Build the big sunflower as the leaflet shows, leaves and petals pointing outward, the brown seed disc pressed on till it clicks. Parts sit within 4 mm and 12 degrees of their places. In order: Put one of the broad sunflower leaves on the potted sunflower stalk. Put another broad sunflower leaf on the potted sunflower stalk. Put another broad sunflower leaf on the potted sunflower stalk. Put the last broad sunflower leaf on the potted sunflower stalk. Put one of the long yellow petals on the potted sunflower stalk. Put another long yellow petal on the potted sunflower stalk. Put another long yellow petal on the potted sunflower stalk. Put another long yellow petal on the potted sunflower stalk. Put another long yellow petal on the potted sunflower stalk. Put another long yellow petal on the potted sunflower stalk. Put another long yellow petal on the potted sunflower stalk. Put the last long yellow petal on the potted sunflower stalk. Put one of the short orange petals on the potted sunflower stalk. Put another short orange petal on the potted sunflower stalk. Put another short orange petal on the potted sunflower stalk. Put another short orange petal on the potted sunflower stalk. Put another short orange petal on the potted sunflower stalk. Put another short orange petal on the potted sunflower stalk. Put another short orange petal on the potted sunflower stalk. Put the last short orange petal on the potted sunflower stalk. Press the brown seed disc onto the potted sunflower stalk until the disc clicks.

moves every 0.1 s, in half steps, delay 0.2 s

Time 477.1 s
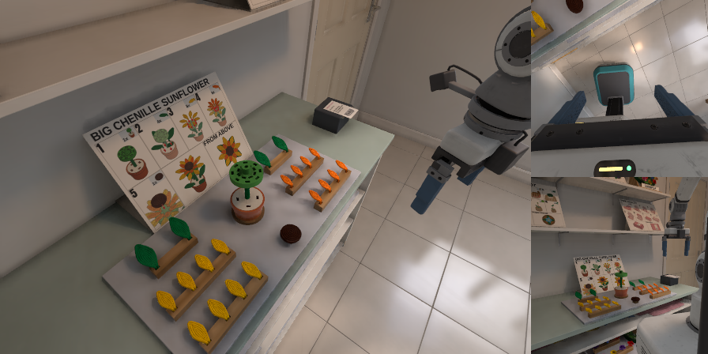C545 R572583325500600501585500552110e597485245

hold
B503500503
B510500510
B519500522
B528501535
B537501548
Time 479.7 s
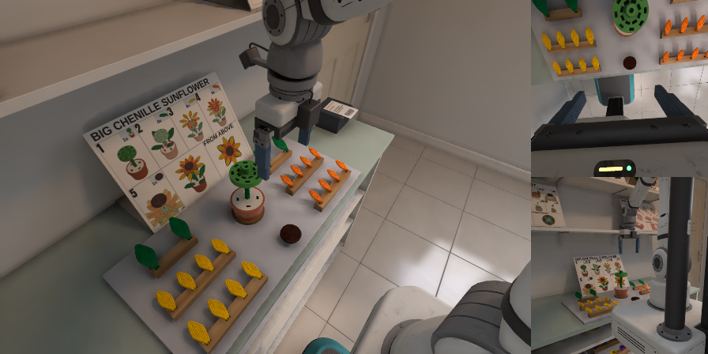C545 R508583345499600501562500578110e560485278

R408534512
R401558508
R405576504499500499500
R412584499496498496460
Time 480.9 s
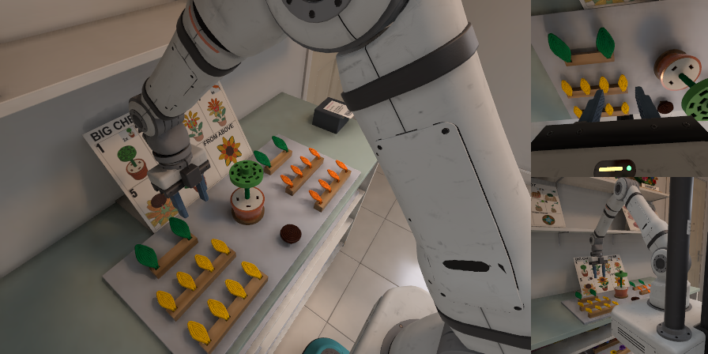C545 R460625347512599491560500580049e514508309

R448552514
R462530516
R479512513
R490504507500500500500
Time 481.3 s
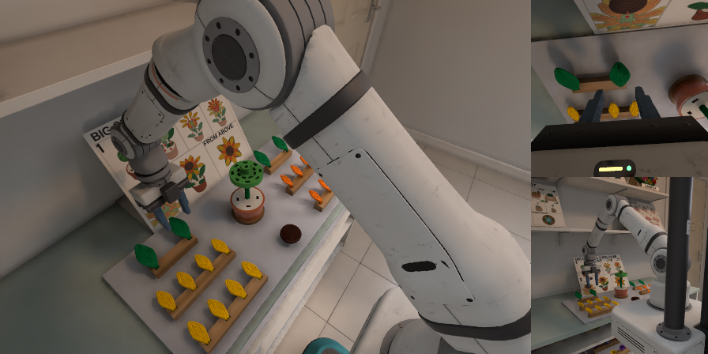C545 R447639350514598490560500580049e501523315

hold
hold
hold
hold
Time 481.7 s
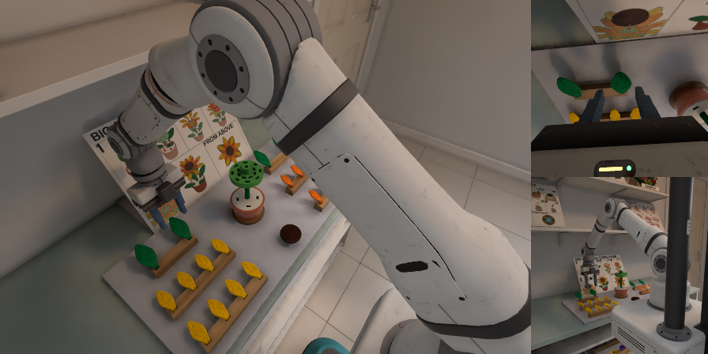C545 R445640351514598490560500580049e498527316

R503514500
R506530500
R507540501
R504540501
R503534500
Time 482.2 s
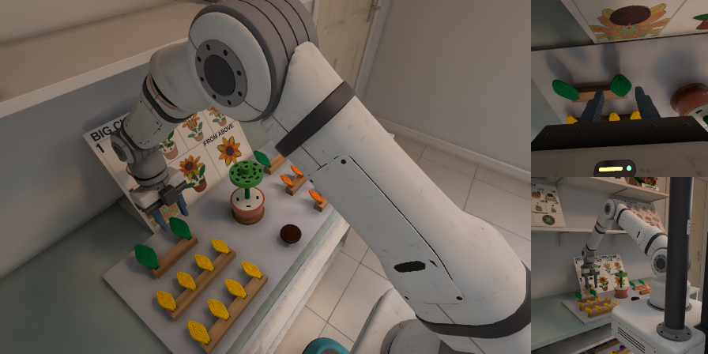C545 R446644351514598490560500580049e498528317

R500526500
R500512500
hold
hold
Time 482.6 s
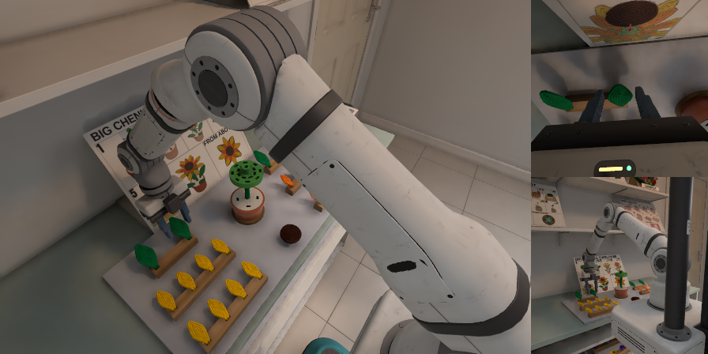C545 R446650351514598490560500580049e496532318

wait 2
R500500500499500501460
R500500500499500501460
R501500499500500500460
R501500499500500500460
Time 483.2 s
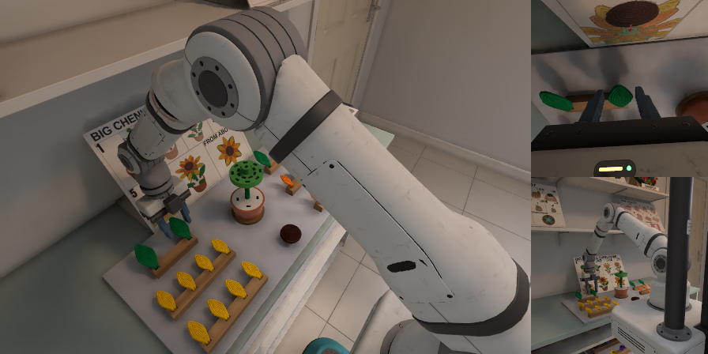C545 R446650351513598489560501580048e496532318

R501500499500500500490
R501500499500500500490
R501496499500500500490
R500488500
R500476500
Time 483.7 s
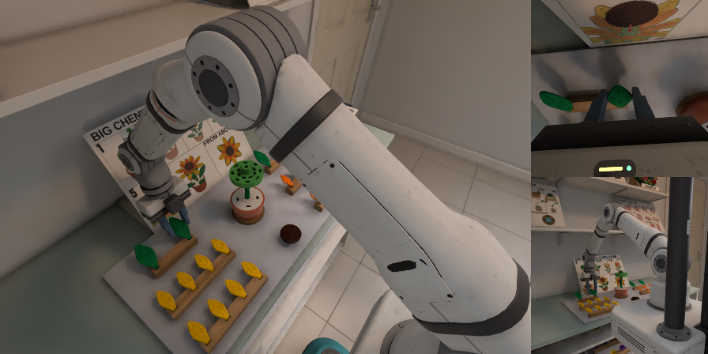C545 R446650351513599490560500580039e496532318

R500464500
R510454498500494500500
R525446497500482500500
R538448498501462501500
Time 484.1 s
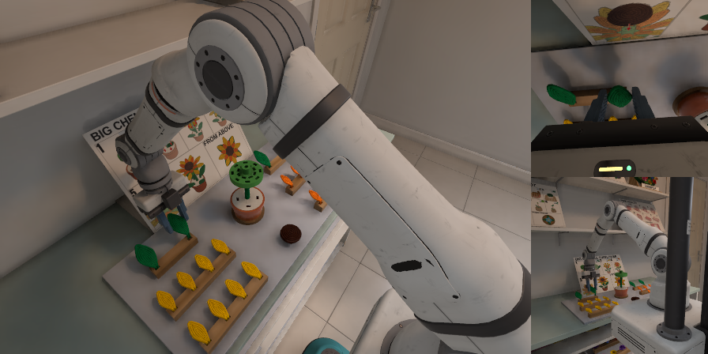C545 R446645351513599489560500580039e497529317

R545464496501440501500
R544478495500426503500
R541484495500420503500
R540486496500420503500
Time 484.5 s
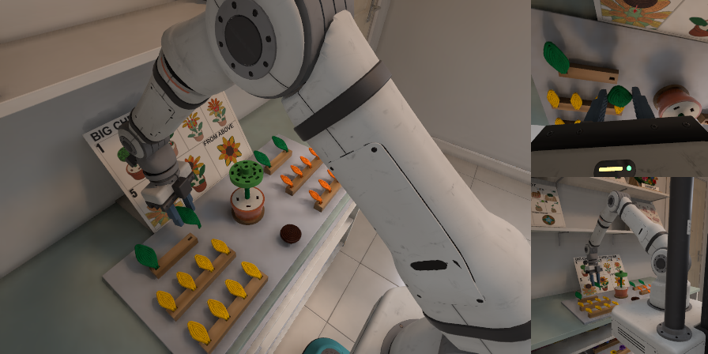C545 R454636351515599495531500595039e503520314

R540490496500418503500
R538492498500418503500
R540492496499420501500
R540492496499420501500
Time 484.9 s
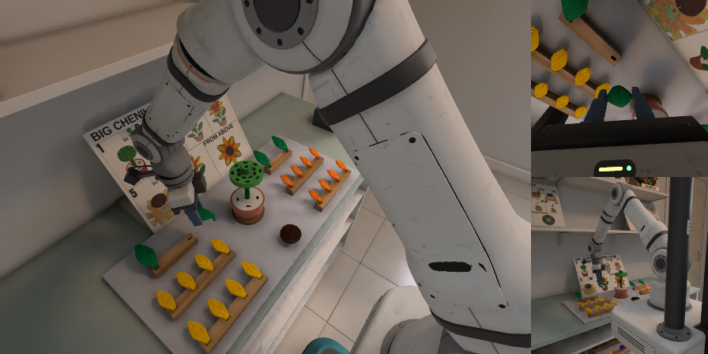C545 R462634350513599503474500597039e509513310

R540494496497418503500
R540496496497418503500
R541496495497420503500
R539496493496420502500
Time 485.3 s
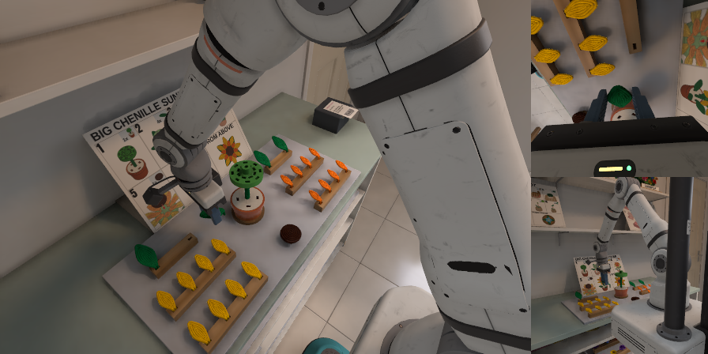C545 R470632349507599509425500566039e515507307

R539496493497420500500
R547498495497424500500
R559500493497432500500
R565500493497452500500
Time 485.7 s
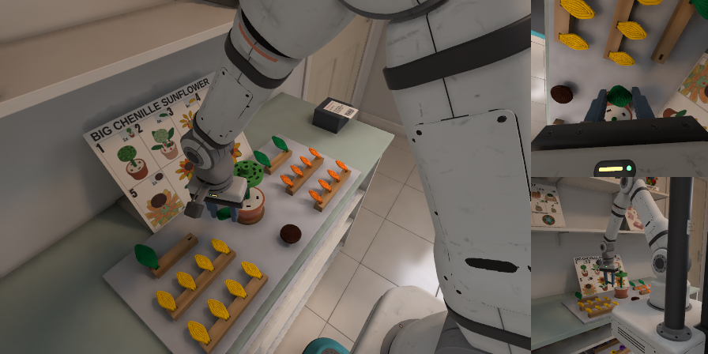C545 R479632348501600510401500515039e522502306

R556502496499476501500
R540502499
R520502502
R509502503
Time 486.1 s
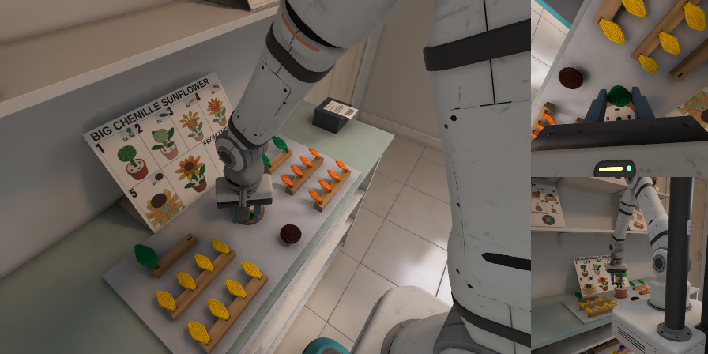C545 R491632347498600508401499487039e529498305

hold
hold
hold
R497502511501500499500
R496504524
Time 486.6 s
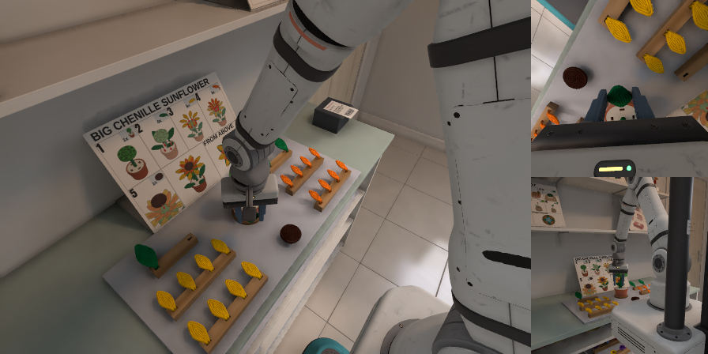C545 R492633348498600508401499487039e531498306

R495506534503502500500
R497506538
R497506535503500500500
R496506530503500500500
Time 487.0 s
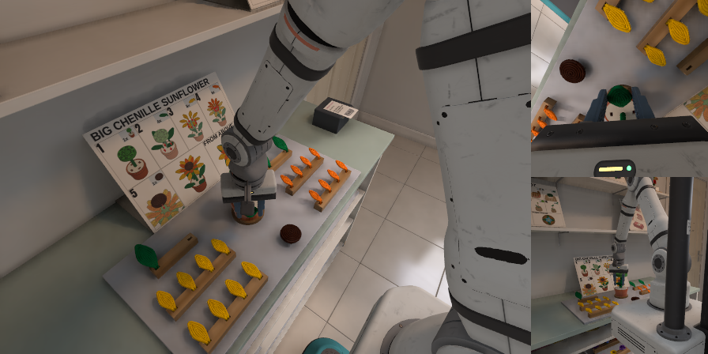C545 R492634353499600510401500487039e530499308

R498506517
R500504506
hold
hold
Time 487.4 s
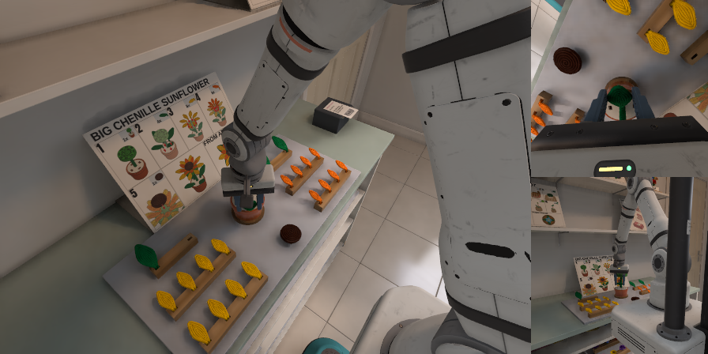C545 R491635358499599511401500487039e529501311

R500502500
R499504499
R501508499501500501500
R501510499
R500510500
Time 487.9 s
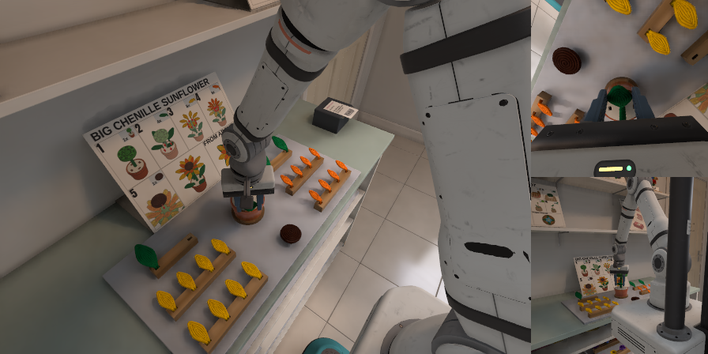C545 R491636358499599511401500487039e528502312

R497508500
hold
R503504500
R503506500
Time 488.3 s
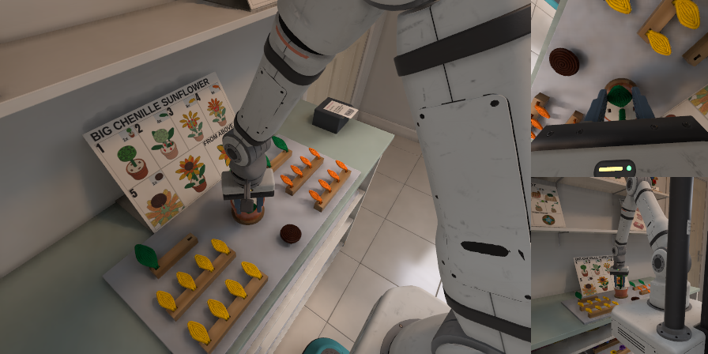C545 R491637358498599512401500487039e527503313

R501510501
R500510500
R500508500
R500504500
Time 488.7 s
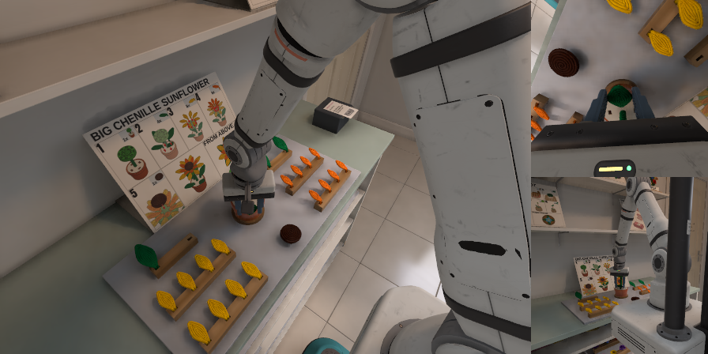C545 R491639358498599512401500487039e527503313

hold
hold
R500500500500500500510
hold
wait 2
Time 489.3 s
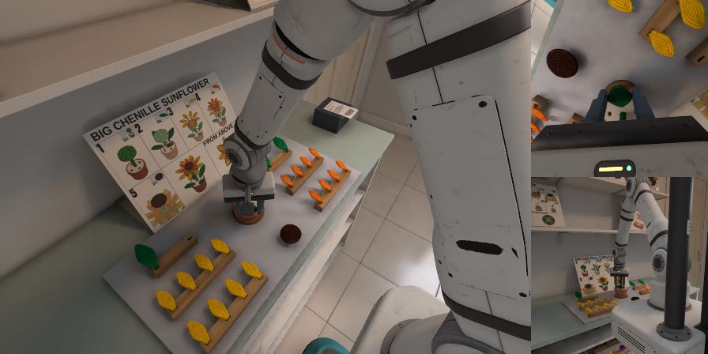C545 R491640358498599512401499487039e526504314

hold
hold
R500498500
R500490497
R500480494
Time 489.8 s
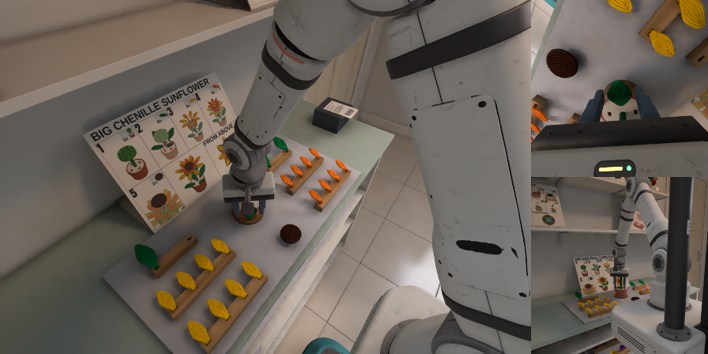C545 R491640358498599512401499487049e526504314

R501468490
R500464486
R485470475500504500500
R467484465500510500500
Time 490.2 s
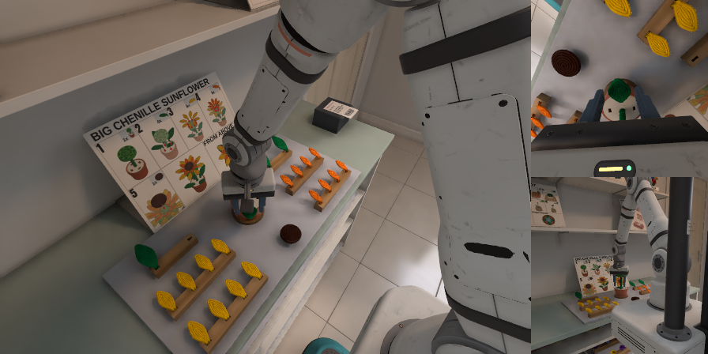C545 R491635357498599512401499487049e528502312

R448494464501532499500
R438500469501554499500
R441502474501570499500
R449504479501576499500
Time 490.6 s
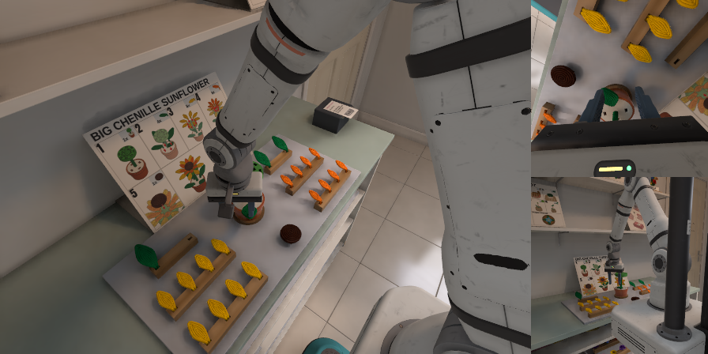C545 R483632350500599513400500503049e527500306

R453504480503578500500
R451504481503578500500
R453506483501578499500
R453506483501578499500
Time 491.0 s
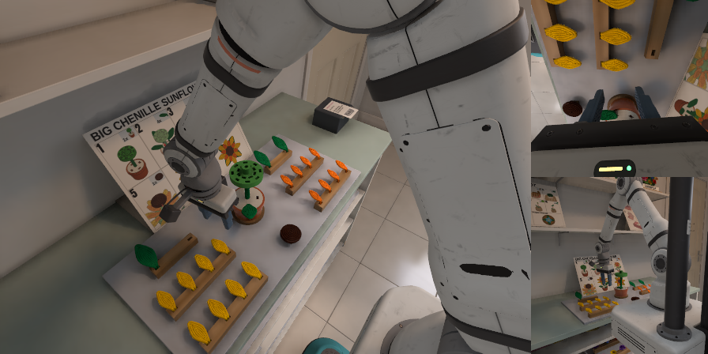C545 R473633345507599512416500554049e518504305

R453506483501578499500
R451506481501580499500
R451508481501578499500
R450508483501578499500
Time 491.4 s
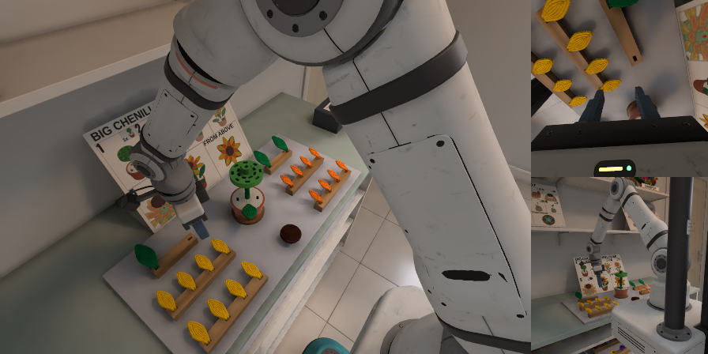C545 R463634342513599506457500590049e511509305

R450508483501578499500
R450508483501578499500
R446510481499578499500
R442512480499574499500
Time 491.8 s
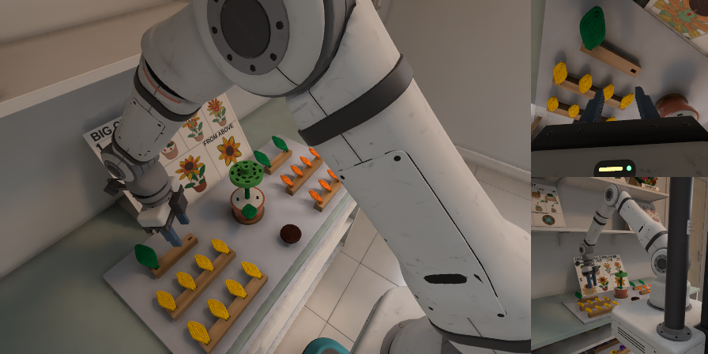C545 R452636338516599499512500599049e503515306

R432518479500558500500
R425522478500540500500
R435524482500520500500
R456522488
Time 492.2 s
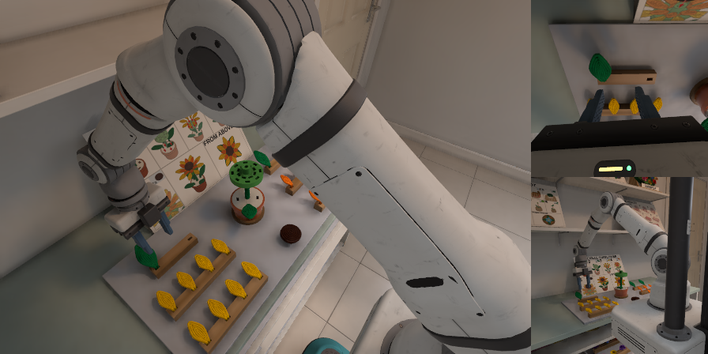C545 R439639334514599491556500583049e497522306

R479514493
R493508499
hold
hold
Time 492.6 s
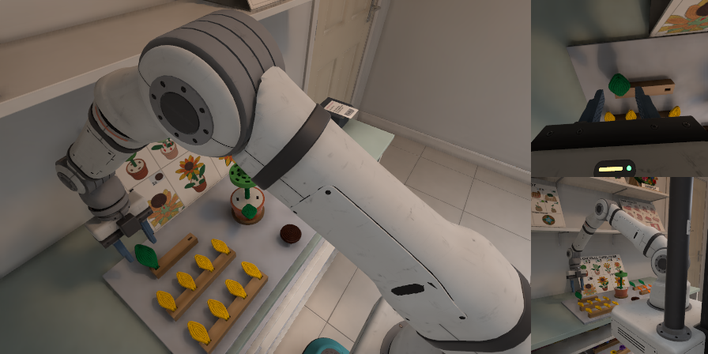C545 R431642331514598490560500580049e490530306

hold
R501510499
R501520499
R501528499
